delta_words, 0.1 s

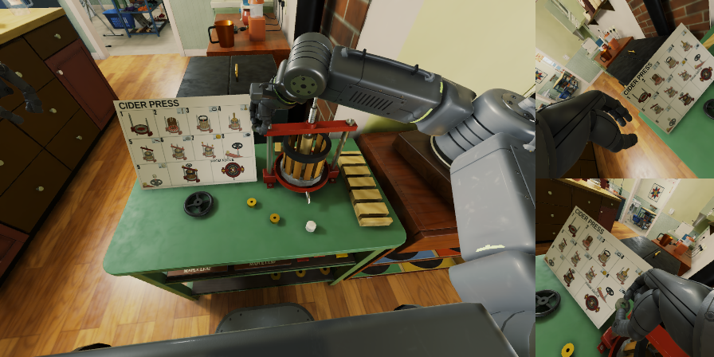R -28 297 390, -24 97 -10, -39 0 92, 9, tips 14 23 91, 15 53 92, 5 37 53, -9 36 47, -18 35 43. L -438 199 310, 0 100 0, -10 0 -99, 20, tips 12 -23 105, 20 -55 106, 5 -56 105, -8 -33 56, -18 -33 50. Base. Head -6 52. Camera 540, 0 78 62, 100 0 0

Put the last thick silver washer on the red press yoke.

R right 33 up 5 away 31 cw 2 close 9t500506497i501492496m500500500r500500500l500500500 L right 0 open 1t500500500i500501500m500500500l500500500
